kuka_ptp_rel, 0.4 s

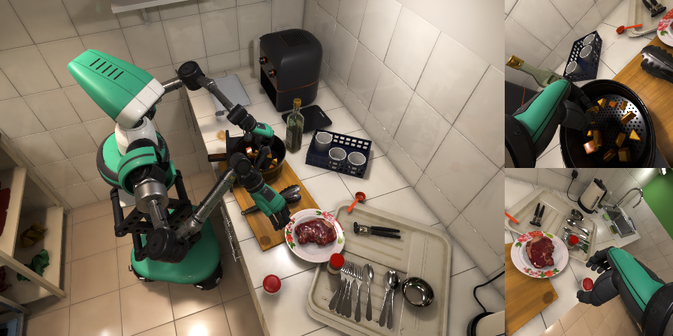R joints 122 93 -79 109 63 -109 58, 391 -533 262, -1 0 -100, 55 -84 0, 54, tips 15 12 124, 21 81 126, 4 81 126, -12 82 122, -27 84 109. L joints 114 -2 -94 78 73 -78 74, 516 -162 150, -1 1 -100, -99 15 1, 0, tips 15 -36 124, 16 -57 125, 7 -45 62, -10 -42 56, -22 -42 51. Torso joints 241. Base. Camera 171 -998 1123, 20 60 -77, 93 -36 -4

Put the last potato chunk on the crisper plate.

R: PTP_REL {A1 -0.27, A2 0.31, A3 -0.26, A4 0.07, A5 -0.01, A6 0.47, A7 0.02}
L: PTP_REL {A1 -12.67, A2 -0.50, A3 1.73, A4 0.94, A5 -13.14, A6 -0.63, A7 2.14}
SET_torso({t1 2.0})
